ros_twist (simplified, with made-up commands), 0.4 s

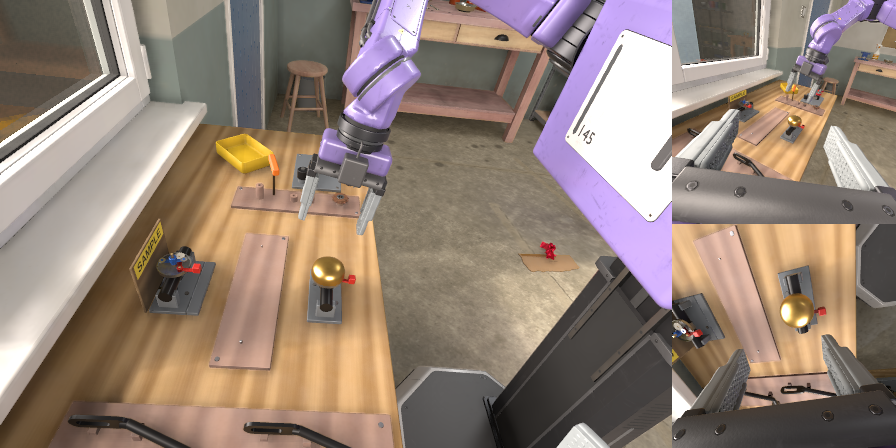R 454 -37 928, 18 10 -98, -98 4 -18, 80. L 341 334 1029, 44 -89 -11, -90 -44 -5, 94. Camera 480 407 1272, -6 -78 -63, -99 -1 11

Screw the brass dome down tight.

finished: true
